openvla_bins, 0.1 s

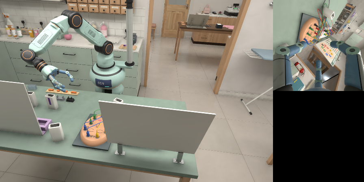R -410 -33 982, 77 63 9, 56 -59 -58, 73, tips 0 -45 146, 39 22 147, -39 22 147. Base. Camera 755, 4 -84 -54

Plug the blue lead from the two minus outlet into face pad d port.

done
